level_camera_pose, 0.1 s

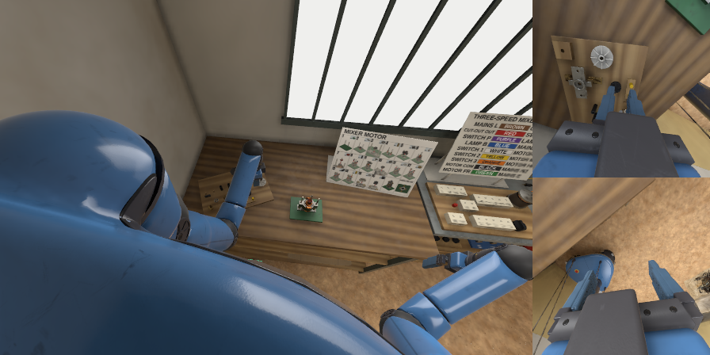R 592 720 76, 0 100 0, 87 0 -50, 94. L -50 786 472, 0 100 0, 23 0 -97, 25. Base. Head 30 58. Camera 922, 0 85 53, 100 0 0
R648680269500600500587500450094 L487697368500600500523500403025 B500500500 E500500

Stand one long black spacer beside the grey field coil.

L476701372500600500523500403025
